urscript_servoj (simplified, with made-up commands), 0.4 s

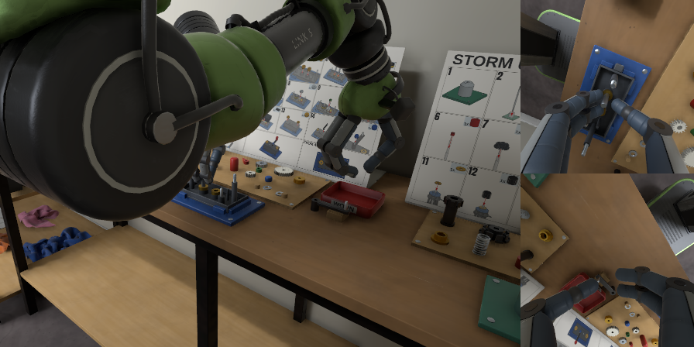R joints -1 -9 118 -23 -76 -145, 451 -254 110, 0 0 -100, -82 57 0, 21, tips 0 -20 129, 12 18 130, -12 19 130. L joints -38 -2 102 -28 -82 -128, 410 16 51, -13 2 -99, 96 26 -12, 10, tips 0 15 145, 12 -14 147, -12 -12 146. Torso joints 642. Base. Camera -50 -405 302, 78 51 -37, 56 -83 5
right: servoj([-0.0234, -0.1633, 2.0682, -0.3982, -1.3295, -2.5298])
right: rq_move(212)
right: set_thumb([0.000, -0.020, 0.129])
right: set_index([0.012, 0.018, 0.130])
right: set_middle([-0.012, 0.019, 0.130])
left: servoj([-0.6646, -0.0329, 1.7808, -0.4881, -1.4295, -2.2394])
left: rq_move(234)
left: set_thumb([0.000, 0.015, 0.145])
left: set_index([0.012, -0.014, 0.147])
left: set_middle([-0.012, -0.012, 0.146])
set_torso([0.642])
set_base([0.000, 0.000, 0.0000])

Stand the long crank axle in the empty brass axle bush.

right: servoj([-0.0256, -0.1661, 2.0701, -0.4087, -1.3280, -2.5229])
right: rq_move(213)
left: servoj([-0.6495, -0.0187, 1.8494, -0.4895, -1.4971, -2.2785])
left: rq_move(230)
left: set_index([0.012, -0.015, 0.147])
left: set_middle([-0.012, -0.014, 0.147])
